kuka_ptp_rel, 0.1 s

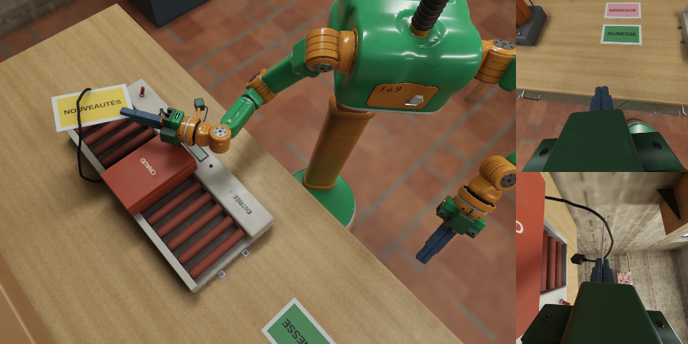R joints -18 30 37 102 -56 -77 -3, 165 -622 184, -20 -98 6, -13 8 99, 1. L joints 109 44 -120 118 -122 40 -122, 447 65 130, 54 -37 -76, -57 -82 -1, 0. Torso joints 862. Camera 636 -312 892, -43 1 -90, -5 100 4

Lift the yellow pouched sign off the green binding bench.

R: GRIP(0.3)
L: GRIP(5.0)
